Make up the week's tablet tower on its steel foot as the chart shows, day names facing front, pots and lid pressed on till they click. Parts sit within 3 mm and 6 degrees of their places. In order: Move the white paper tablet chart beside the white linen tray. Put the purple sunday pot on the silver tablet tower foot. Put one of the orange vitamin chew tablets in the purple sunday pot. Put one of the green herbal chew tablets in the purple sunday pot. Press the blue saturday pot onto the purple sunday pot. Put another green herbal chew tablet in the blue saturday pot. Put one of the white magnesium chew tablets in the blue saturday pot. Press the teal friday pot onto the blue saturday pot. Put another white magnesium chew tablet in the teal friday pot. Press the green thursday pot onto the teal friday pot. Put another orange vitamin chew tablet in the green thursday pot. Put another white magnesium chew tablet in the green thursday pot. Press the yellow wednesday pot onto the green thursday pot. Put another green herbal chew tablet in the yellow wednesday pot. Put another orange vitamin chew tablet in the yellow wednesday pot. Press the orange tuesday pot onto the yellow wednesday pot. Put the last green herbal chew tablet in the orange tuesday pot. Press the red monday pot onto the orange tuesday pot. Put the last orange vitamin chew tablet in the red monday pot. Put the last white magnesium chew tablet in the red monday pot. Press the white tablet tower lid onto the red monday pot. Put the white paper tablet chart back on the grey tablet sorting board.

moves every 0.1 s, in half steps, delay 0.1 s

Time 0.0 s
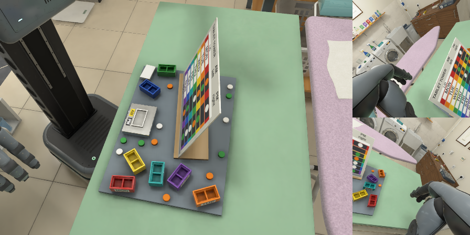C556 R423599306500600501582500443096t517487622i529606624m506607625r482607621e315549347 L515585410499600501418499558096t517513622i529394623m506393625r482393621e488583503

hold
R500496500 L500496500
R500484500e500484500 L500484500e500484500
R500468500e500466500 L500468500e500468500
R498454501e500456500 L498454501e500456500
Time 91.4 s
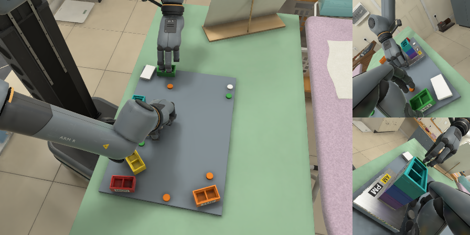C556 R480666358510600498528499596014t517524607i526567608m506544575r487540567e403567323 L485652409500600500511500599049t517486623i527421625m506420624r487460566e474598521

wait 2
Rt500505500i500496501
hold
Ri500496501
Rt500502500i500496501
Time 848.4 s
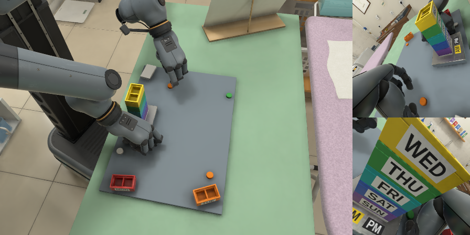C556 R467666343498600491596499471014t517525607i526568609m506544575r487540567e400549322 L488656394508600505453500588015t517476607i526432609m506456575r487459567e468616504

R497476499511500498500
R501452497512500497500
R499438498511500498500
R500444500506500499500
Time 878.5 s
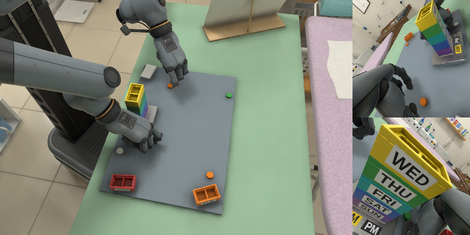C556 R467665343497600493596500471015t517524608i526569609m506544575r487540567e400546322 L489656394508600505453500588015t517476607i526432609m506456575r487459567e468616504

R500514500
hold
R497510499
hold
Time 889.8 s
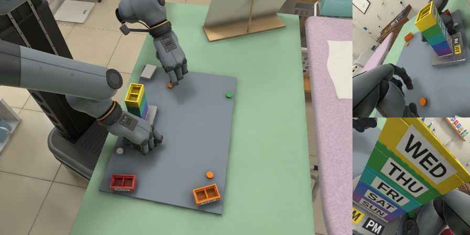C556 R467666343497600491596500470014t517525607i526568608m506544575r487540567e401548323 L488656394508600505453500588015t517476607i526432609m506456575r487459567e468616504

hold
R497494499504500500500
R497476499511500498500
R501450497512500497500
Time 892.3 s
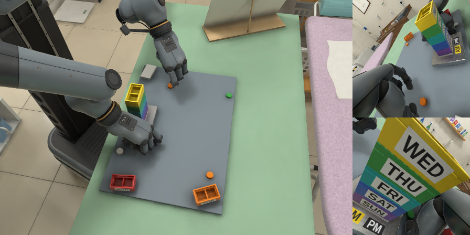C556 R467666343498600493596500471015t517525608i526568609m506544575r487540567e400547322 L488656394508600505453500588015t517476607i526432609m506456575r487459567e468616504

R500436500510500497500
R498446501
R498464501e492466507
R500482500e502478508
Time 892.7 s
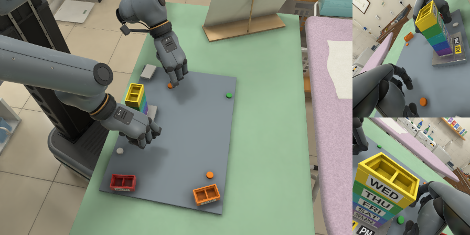C556 R467655343500600499596500471015t517524608i526568609m506544575r487540567e394539321 L488656394508600505453500588015t517476607i526432609m506456575r487459567e468616504

Re502492503
hold
hold
R500518500498500501500
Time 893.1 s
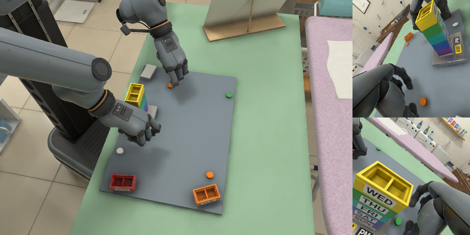C556 R467653343499600499596500471015t517524608i526568609m506544575r487540567e394536322 L489656394508600505453500588015t517476607i526432609m506456575r487459567e468616504

R500536500494500501500
R501550502490500503500
R501552502490502503500
R501544502492502502500
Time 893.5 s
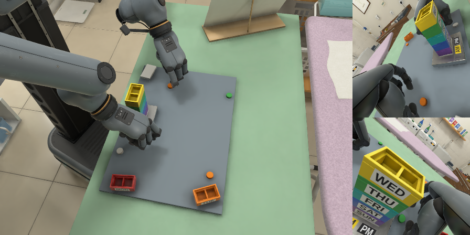C556 R467659343498600495596501471015t517524608i526568609m506544575r487540567e398541322 L488656394508600505453500588015t517476607i526432609m506456575r487459567e468616504

R500530500496500500500
R498518501
R498514501
hold
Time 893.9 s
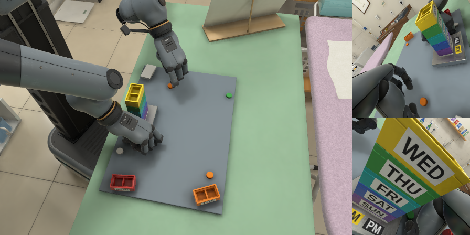C556 R467666343497600492596500471015t517524608i526568609m506544575r487540567e401547323 L488656394508600505453500588015t517476607i526432609m506456575r487459567e468616504

R497510499
hold
hold
R497494499504500500500
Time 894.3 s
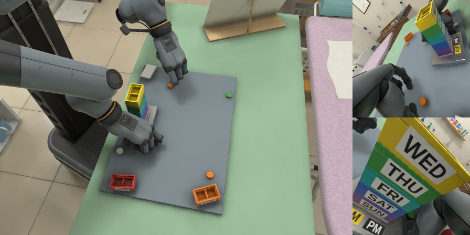C556 R467667343498600492596500471014t517525607i526568608m506544575r487540567e401548323 L488656394508600505453500588015t517476607i526432609m506456575r487459567e468616504

R497476499508500498500
R499452498510500497500
R497438499510500497500
R500444500
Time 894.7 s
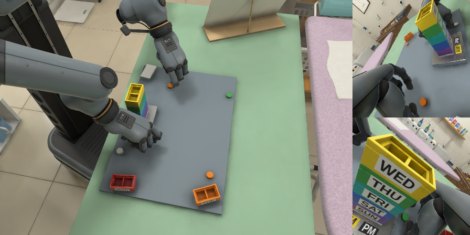C556 R467660343499600498596500470015t517524608i526569609m506544575r487540567e397544322 L489656394508600505453500588015t517476607i526432609m506456575r487459567e468616504

R500462500
R500482500503500501500
hold
hold
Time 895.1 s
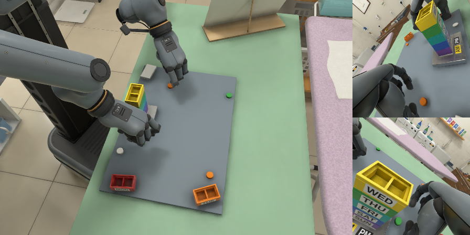C556 R467653343500600500595500470015t517524608i526569609m506544575r487540567e393537322 L488656394508600505453500588015t517476607i526432609m506456575r487459567e468616504

hold
R501516502496500500500
R501534502490500503500
R501550502490500503500
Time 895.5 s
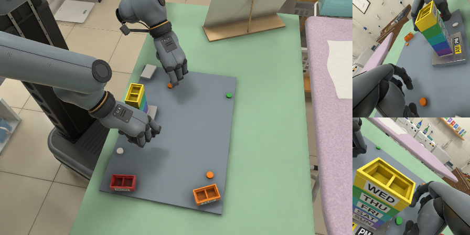C556 R467655343499600498595500470015t517524608i526569609m506544575r487540567e394538322 L488656394508600505453500588015t517476607i526432609m506456575r487459567e468616504

R501554502490500503500
R501544502492500502500
R498530501
R498518501497500499500
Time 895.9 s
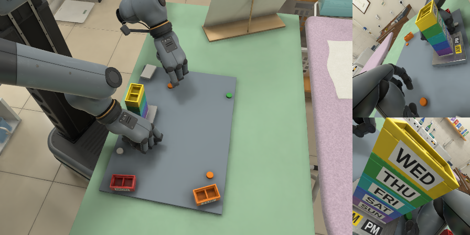C556 R467665343497600492596501471015t517524608i526569609m506544575r487540567e400546322 L489656394508600505453500588015t517476607i526432609m506456575r487459567e468616504

R498512501
R498510501
hold
hold
R497494499504500500500
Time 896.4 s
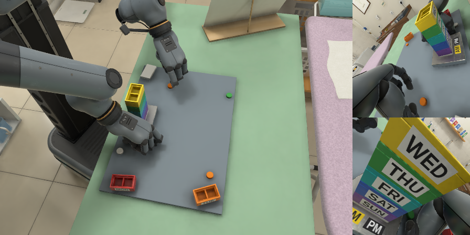C556 R467666343498600491596499470014t517525607i526568608m506544575r487540567e400548322 L488656394508600505453500588015t517476607i526432609m506456575r487459567e468616504

R497476499511500498500
R499452498512500497500
R499438498511500496500
R500446500
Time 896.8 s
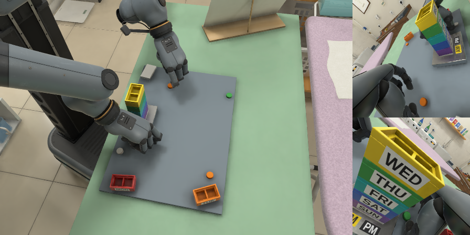C556 R467661343499600497595500470015t517524608i526569609m506544575r487540567e397544321 L489656394508600505453500588015t517476607i526432609m506456575r487459567e468616504

R500462500503500501500
R501482502
hold
R500500500
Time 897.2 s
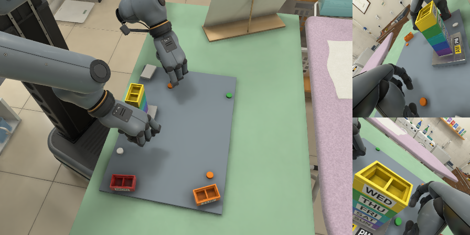C556 R467653343500600500595500470015t517524608i526569609m506544575r487540567e393537321 L488656394508600505453500588015t517476607i526432609m506456575r487459567e468616504

hold
R500502500
R500516500496500500500
R500534500492500502500
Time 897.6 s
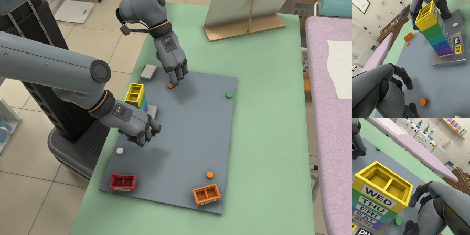C556 R467653343499600500596501470015t517524608i526569609m506544575r487540567e393538322 L488656394508600505453500588015t517476607i526432609m506456575r487459567e468616504

R500548500490500503500
R500552500489500502500
R500542500491500501500
R498528501496500500500
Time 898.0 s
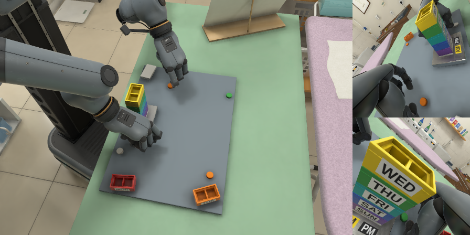C556 R467662343498600493596500470015t517524608i526569609m506544575r487540567e398545322 L488656394508600505453500588015t517476607i526432609m506456575r487459567e468616504

R498520501
R500514500
R498510501
hold
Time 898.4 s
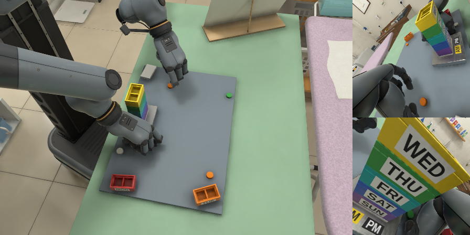C556 R467666343498600491596500470014t517525608i526568609m506544575r487540567e400548322 L488656394508600505453500588015t517476607i526432609m506456575r487459567e468616504

R498508501
hold
R498506501
R497492499504500500500
R497474499509500499500
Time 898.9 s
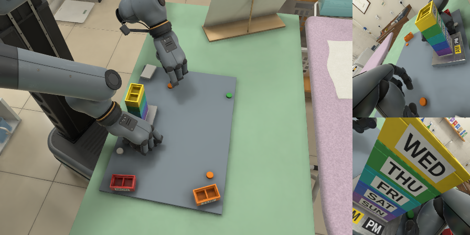C556 R467666343498600492596500470014t517525607i526568609m506544575r487540567e400549322 L488656394508600505453500588015t517476607i526432609m506456575r487459567e468616504

R501450497511500498500e478456499
R500438500511500498500e479446503
R501446502
R501464502
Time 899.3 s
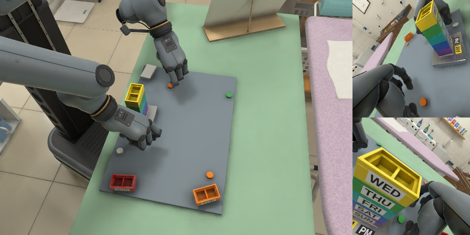C556 R467656343499600499595500470015t517524608i526568609m506544575r487540567e395541321 L488656394508600505453500588015t517476607i526432609m506456575r487459567e468616504

R500482500
hold
hold
hold
